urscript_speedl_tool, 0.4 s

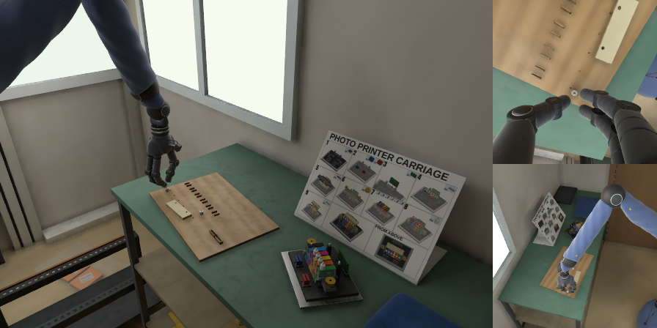R -301 678 1158, -2 100 -5, -55 -5 -83, 14, tips 0 -19 177, 15 17 178, -15 18 178. Base. Camera 736, 0 47 88, 100 1 0

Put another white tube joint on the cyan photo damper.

speedl(in_tool([-0.001, -0.001, 0.007, 0.00, 0.00, -0.01]), a=5)
rq_move(232)
set_thumb([0.000, 0.000, 0.000])
set_index([0.000, 0.000, 0.000])
set_middle([0.000, 0.000, 0.000])
set_base([0.000, 0.000, 0.000])
